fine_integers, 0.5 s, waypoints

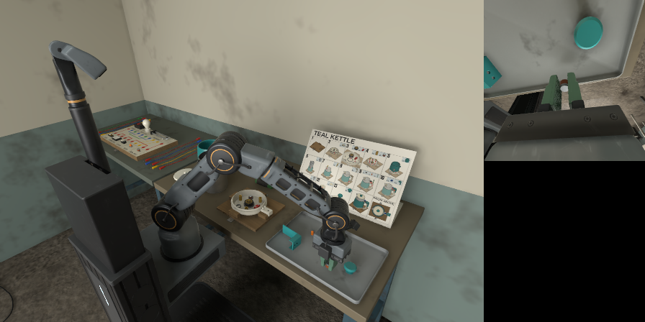R 258 -471 61, 1 0 -100, -12 -99 0, 15. Base. Camera -334 -654 736, 67 57 -47, 63 -78 -6
25774,-47142,6148,31329,-1863,127,1452,0,0,0

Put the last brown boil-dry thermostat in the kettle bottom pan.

29711,-29067,9132,31095,-4961,12,41,1,0,-3
